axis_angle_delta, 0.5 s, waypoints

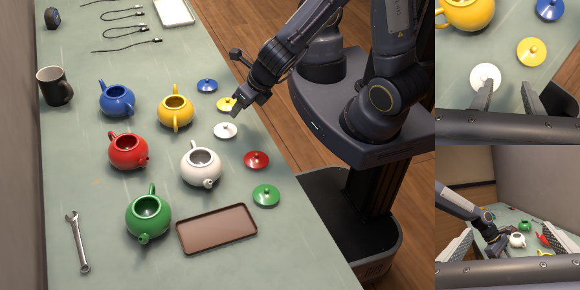R 312 -148 351, 51 86 -7, 86 -51 2, 110. L 399 28 67, 25 -37 -89, -84 -55 -1, 44. Camera 724 883 815, -21 -69 -70, -95 31 -2

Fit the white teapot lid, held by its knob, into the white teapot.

right position: 0.0 0.0 0.0
left position: 2.0 0.4 0.3; rotation: -0.71 0.00 0.70 0.1
